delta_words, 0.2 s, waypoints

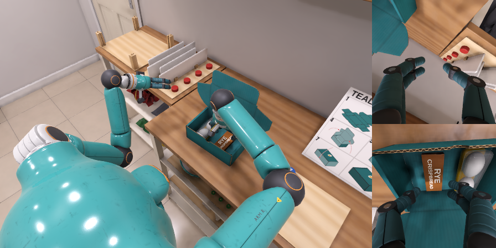R 131 705 545, 16 97 20, -75 -1 66, 55, tips 0 -36 145, 12 36 146, -12 35 147. L -118 616 746, 72 52 46, -69 48 54, 36, tips 0 27 145, 12 -25 147, -12 -26 147. Base. Camera 1646, -3 76 65, 100 4 0

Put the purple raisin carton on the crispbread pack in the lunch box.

R left 1 up 29 near 1 tipaway 0 open 1t500500500i500500500m500500500 L right 0 open 1t500501500i500500500m500500500 B500500500
